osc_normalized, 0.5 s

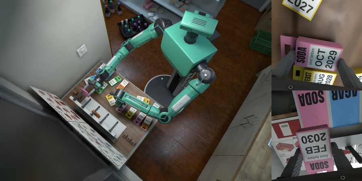R 823 -203 176, 95 32 0, -32 95 -1, 55. L 605 17 66, -5 13 -99, -95 -32 0, 84. Base. Camera 745 407 1441, -20 -30 -93, -85 53 1

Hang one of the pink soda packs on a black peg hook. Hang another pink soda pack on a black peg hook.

[-0.006, 0.006, 0.001, 0.000, 0.000, 0.000, 0.05, 0.002, 0.008, -0.002, 0.000, 0.000, 0.000, -0.48, 0.000, 0.000, 0.000]
